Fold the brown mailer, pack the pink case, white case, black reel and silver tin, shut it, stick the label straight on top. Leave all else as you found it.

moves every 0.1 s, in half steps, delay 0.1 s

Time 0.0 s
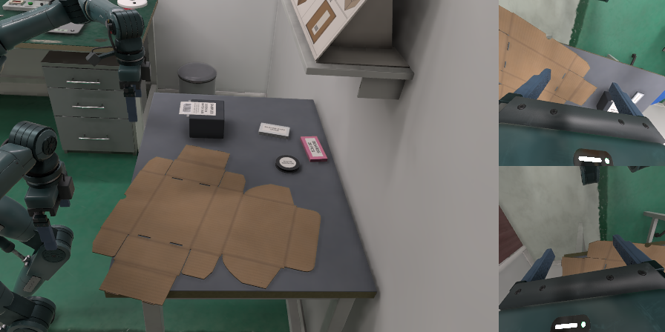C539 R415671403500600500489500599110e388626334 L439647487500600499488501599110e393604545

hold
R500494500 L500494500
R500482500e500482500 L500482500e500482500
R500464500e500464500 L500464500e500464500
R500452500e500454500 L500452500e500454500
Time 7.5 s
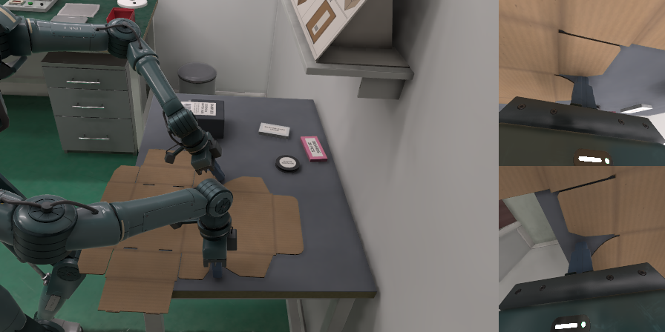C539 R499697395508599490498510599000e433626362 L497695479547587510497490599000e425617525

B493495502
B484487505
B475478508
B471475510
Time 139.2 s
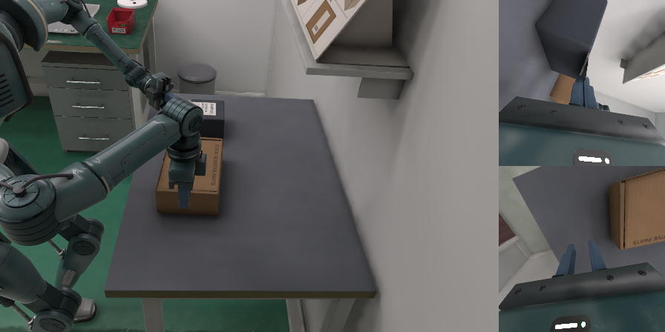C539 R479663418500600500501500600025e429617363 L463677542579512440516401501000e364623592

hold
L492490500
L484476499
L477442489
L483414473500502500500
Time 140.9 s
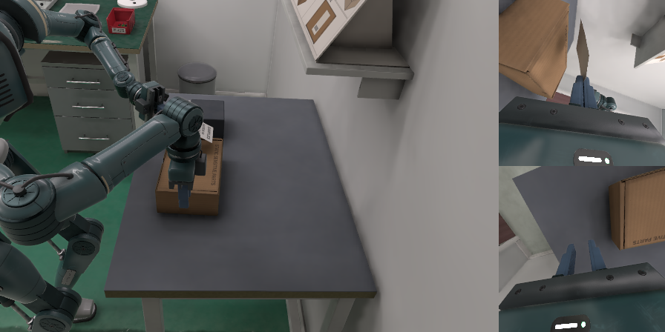C539 R479663418500600500501500600025e429617363 L466660490577512437516401501000e379636585

L507516404e596506449
L504518424500502500500e576502452
L500514454e545500470
L499506482
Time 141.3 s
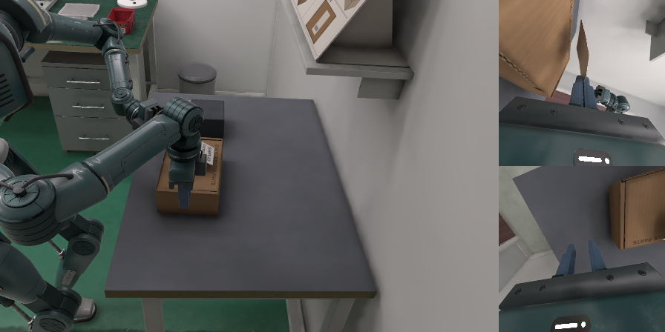C539 R479663418500600500501500600025e429617363 L468663472576512436515401500000e398637575

hold
hold
R508504548 L498510500
R515506597 L496522498e504504496
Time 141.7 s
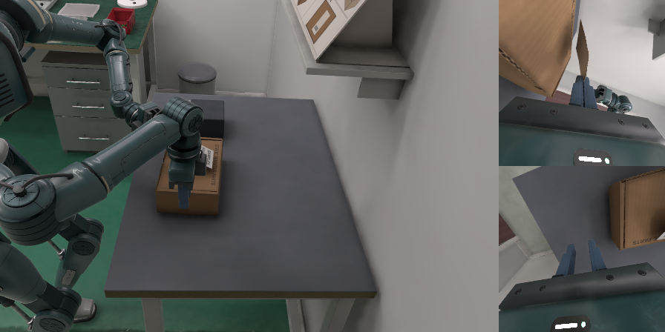C539 R479663418500600500501500600025e429617363 L467664471576512436515401500000e401637574

R518506623 L496528500
R518504619 L496526500
R518504617500498500500 L494526498
R518508617 L494526498
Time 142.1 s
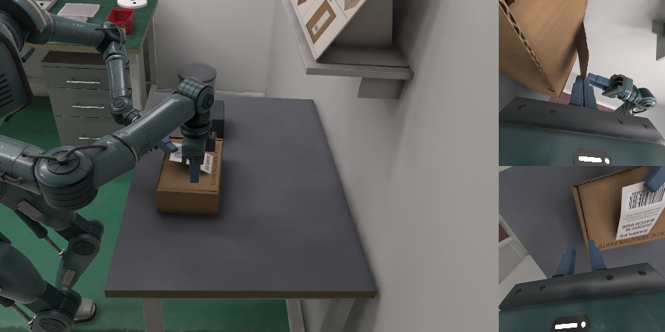C539 R483664443500600500501500600025e436617382 L466669470576512436515401500000e401639573

R517522613 L496522498
R513540603 L498516498
R508554576 L500508498
R504558546
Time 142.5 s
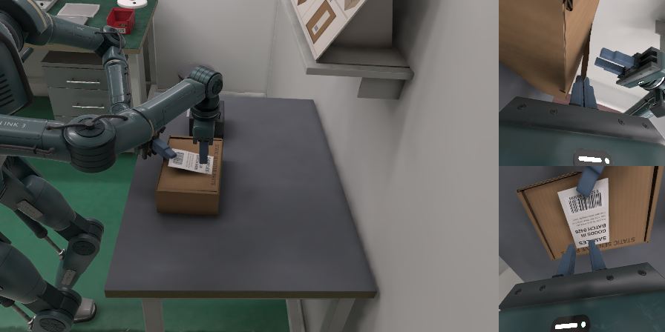C539 R486670466500600500500500600025e439617406 L466673470576512436515401500000e400642572

R503546520
R500530506
R500516500
R500512498
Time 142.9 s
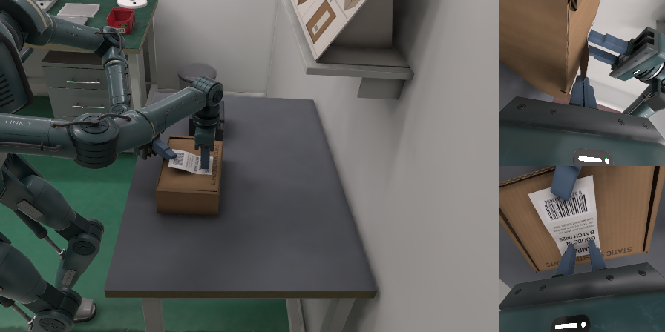C539 R486678470500600500500500600025e437621413 L466673470576512436515401500000e400642572

R500512498
hold
hold
L498496502500500500509
R500510498 L498492502
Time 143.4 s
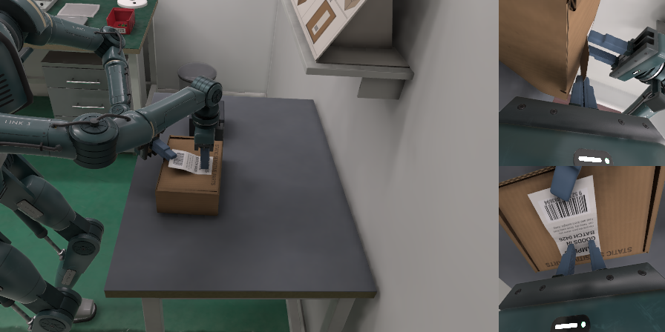C539 R486678470501600500500500600025e437621413 L466673470576512436516401500000e400642571

L496494504
L490494506
L469492520
L449492528500500504500
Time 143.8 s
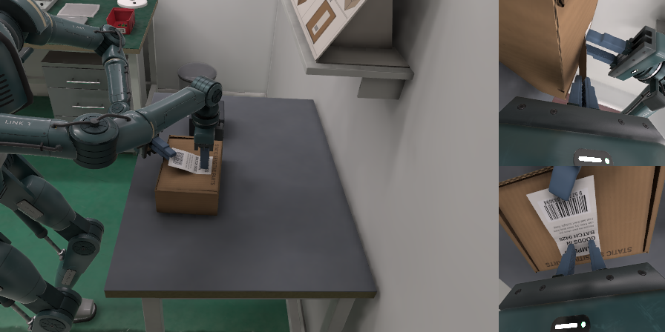C539 R486678470501600500500500600025e437621413 L464672471576512436516401500008e400641572

L445508515501500518500
L450528496499500530500e504480508
L475544485499500524500e523492489
L499548482e523510479
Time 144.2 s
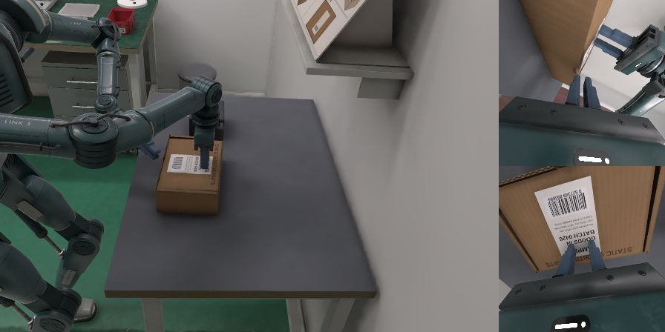C539 R486678470501600500500500600025e437621413 L453675473574522436529404500008e396638577

R490510496 L509534488
R478510497 L508514496
R460510496 L506502500
R450510498
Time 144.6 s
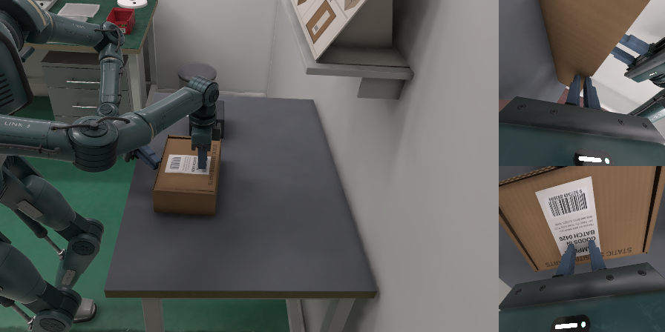C539 R484678470502600500500500600025e438621411 L454681470573524436531405500008e399640574

R444510499
R442510499
R442510499
R444510499
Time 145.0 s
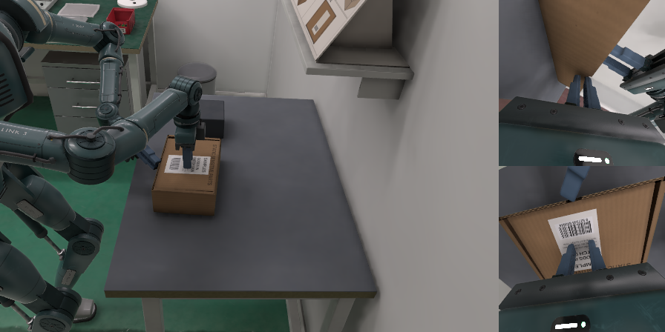C539 R474678470502600500499500600025e438623404 L454681471573524436531405500008e399639574

R450510498e495522478
R458506498e497516486
R472494497e500504492
R488484499500500504500
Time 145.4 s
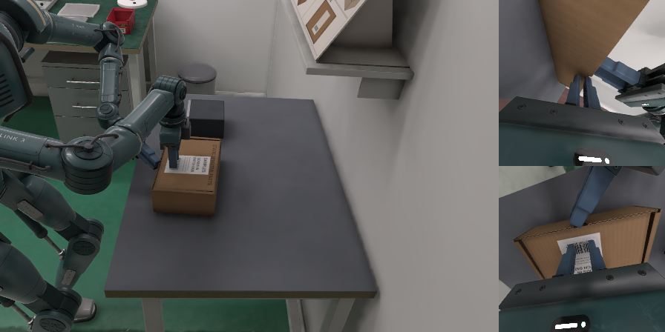C539 R465679470501600500499500600025e437626400 L454681471573524436531405500008e399640574

R500482500
hold
R500498500
hold
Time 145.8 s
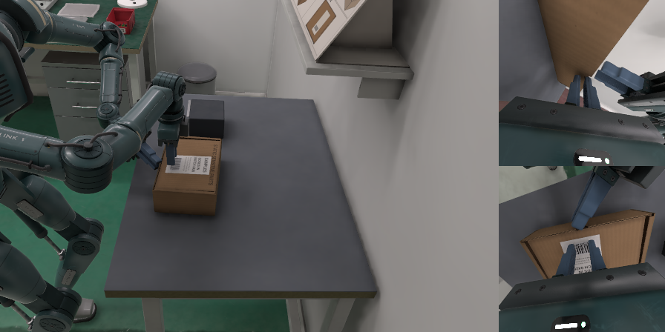C539 R464676470500600500499500600025e438625400 L455681471573524436531405500008e399639574

R500494496 L496498506500500500522
R499462476 L480484537
R496430450 L463468572
R492428424 L462458594
R491448406 L475454597
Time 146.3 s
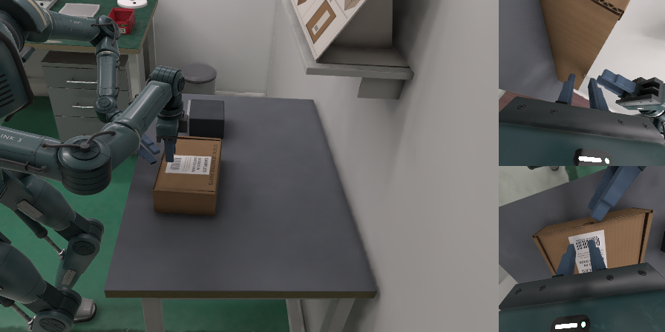C539 R464669464500600500499500600025e438621395 L451678478573524436531405500030e392635580

R491468394 L487452599
R489480388 L491452597
R489486388 L492460582
R489486392 L495470564
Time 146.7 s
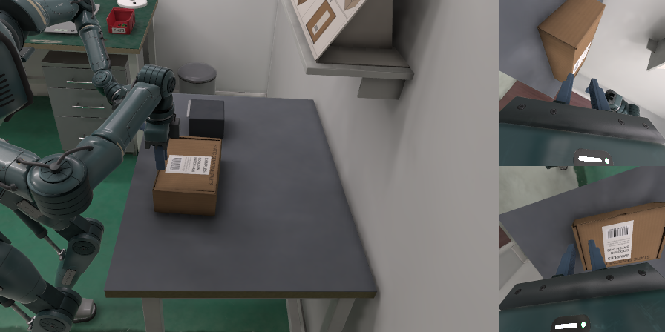C539 R462660443500600500500500600025e434618375 L447668499573524436531405500030e371620591

R492488408 L500484536
R493492428
R496496460 L500500500
hold
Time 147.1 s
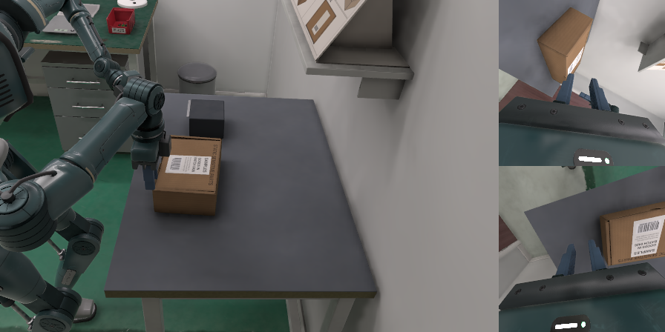C539 R460658424500600501500499600025e426617358 L446663508573524436531405500030e363614593

R500500500
hold
hold
hold
R502500500
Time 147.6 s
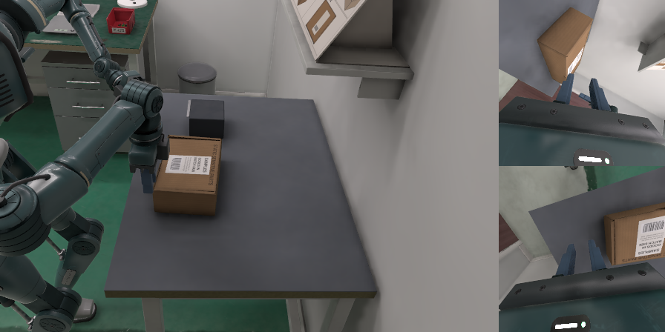C539 R459657422500600500500500600025e425617357 L446664508573524436531405500030e363614593

hold
hold
hold
hold
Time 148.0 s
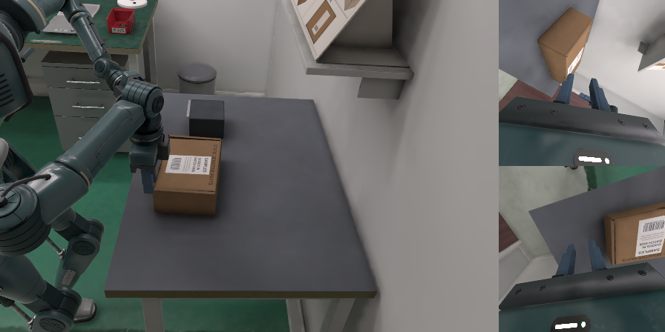C539 R460657422500600500500500600025e425617357 L446664508573524436531405500030e363614593

hold
hold
hold
hold
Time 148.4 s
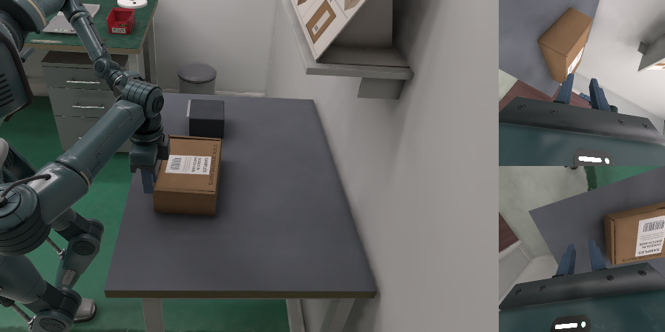C539 R460657422500600500500500600025e425617357 L446664508573524436531405500030e363614593

hold
hold
hold
hold
